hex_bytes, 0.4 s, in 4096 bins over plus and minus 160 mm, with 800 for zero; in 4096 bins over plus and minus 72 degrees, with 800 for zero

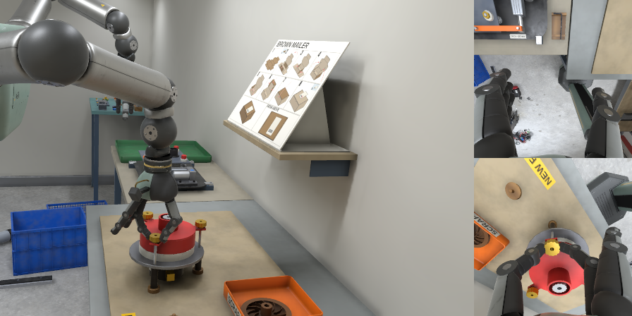R -149 419 964, 0 100 0, -96 0 30, 19, tips 0 -21 144, 23 88 141, 0 16 146, -23 86 142. L -375 259 1628, 0 100 0, 24 0 -97, 126, tips 0 76 145, 23 -74 147, 0 -74 147, -23 -74 147. Base. Camera 572, 2 23 97, 100 -8 0

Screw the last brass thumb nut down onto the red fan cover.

7FF80080A7FB8018ABF79800800800800800800800800800800800800800800800800800800000800800800800800800800800800800800800800800800
